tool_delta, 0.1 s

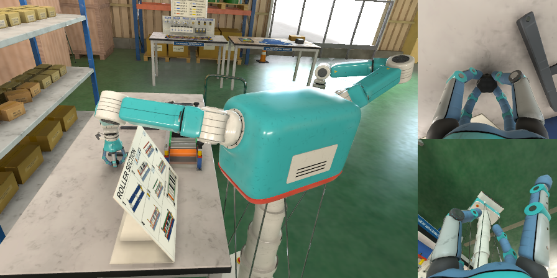R 550 518 1235, -1 100 0, 34 1 -94, 32, tips 0 -23 123, 92 0 112, 0 23 123, -94 0 111. L -382 712 996, 0 100 0, -27 0 96, 26, tips 0 19 122, 20 0 122, 0 -21 122, -20 0 122. Base. Camera 1586, 3 49 87, 100 -6 0

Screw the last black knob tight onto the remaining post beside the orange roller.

R500500500500500500501t500500500i504500496m500501500r497500497 L500500500500500500485t500475483i464500474m500534477r535500474 B500500500
